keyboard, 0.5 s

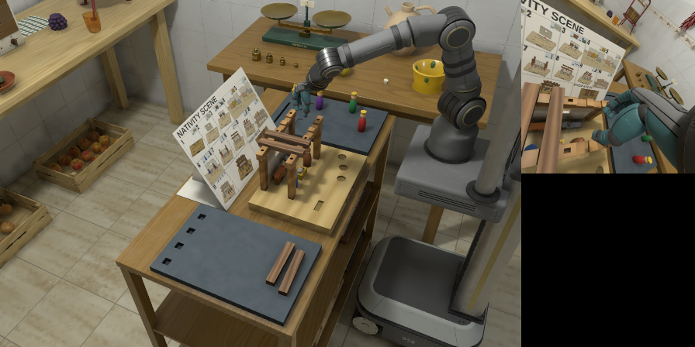R 87 788 1154, -6 99 -12, -40 8 91, 33, tips 13 17 105, 18 62 106, 4 62 105. Base. Camera 1052, -3 67 74, 100 5 0

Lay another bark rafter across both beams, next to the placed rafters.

> a34 f8 s114 k1 q10 j1
